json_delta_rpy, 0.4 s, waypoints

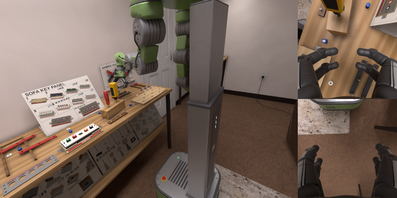R 67 -423 608, -1 0 -100, 100 -1 -1, 126, tips 18 -74 147, 18 74 147, -18 74 147, -18 -74 147. L 602 50 949, -12 34 -93, 94 33 0, 38, tips 18 27 131, 18 -27 131, -18 -27 131, -18 27 131. Base. Camera -267 708 1330, 59 -69 -43, -79 -61 -9

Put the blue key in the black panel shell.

{"right": {"position": {"x": -0.9, "y": 0.1, "z": 0.6}, "rotation": {"roll": -0.1, "pitch": -0.2, "yaw": 0.0}, "index": {"index_x": 0.0, "index_y": -0.1, "index_z": 0.0}, "middle": {"middle_x": 0.0, "middle_y": -0.1, "middle_z": 0.0}, "ring": {"ring_x": 0.0, "ring_y": 0.1, "ring_z": 0.0}}, "left": {"position": {"x": -83.7, "y": 5.6, "z": -52.7}, "rotation": {"roll": 9.8, "pitch": 4.2, "yaw": -27.8}, "thumb": {"thumb_x": 0.0, "thumb_y": -0.1, "thumb_z": 0.0}, "index": {"index_x": 0.0, "index_y": -0.1, "index_z": -0.1}, "middle": {"middle_x": 0.0, "middle_y": -0.3, "middle_z": -0.1}, "ring": {"ring_x": 0.0, "ring_y": 0.4, "ring_z": -0.1}}}
